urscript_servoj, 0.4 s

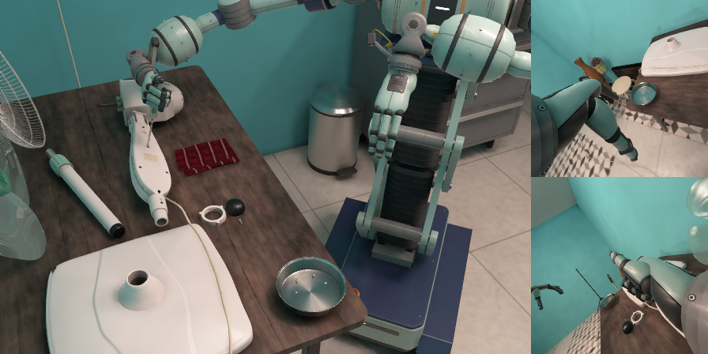R joints 18 73 -26 48 -8 83 145, 461 -559 230, 8 97 -24, 98 -2 22, 0, tips 68 94 80, 22 49 71, 5 48 71, -12 42 66. L joints 92 14 -81 107 56 -98 87, 518 -41 298, 0 0 -100, -100 0 0, 96, tips 15 12 123, 21 -106 124, 4 -106 125, -13 -107 122. Torso joints 392. Camera 1496 97 982, -71 -29 -64, -38 93 0
servoj([0.3163, 1.2802, -0.4600, 0.8464, -0.1429, 1.4501, 2.5361]) # right
rq_move(255) # right
set_thumb([0.068, 0.094, 0.080]) # right
set_index([0.022, 0.049, 0.071]) # right
set_middle([0.005, 0.048, 0.071]) # right
set_ring([-0.012, 0.042, 0.066]) # right
servoj([1.6079, 0.2519, -1.4138, 1.8620, 0.9847, -1.7191, 1.5183]) # left
rq_move(0) # left
set_thumb([0.015, 0.012, 0.123]) # left
set_index([0.021, -0.106, 0.124]) # left
set_middle([0.004, -0.106, 0.125]) # left
set_ring([-0.013, -0.107, 0.122]) # left
set_torso([0.392])

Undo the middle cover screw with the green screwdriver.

servoj([0.0202, 1.3757, -0.3488, 1.0331, 0.1182, 1.2365, 2.4185]) # right
set_thumb([0.065, 0.096, 0.080]) # right
set_index([0.022, 0.052, 0.077]) # right
set_middle([0.005, 0.052, 0.079]) # right
set_ring([-0.012, 0.050, 0.075]) # right
servoj([1.6083, 0.2514, -1.4138, 1.8629, 0.9847, -1.7201, 1.5193]) # left
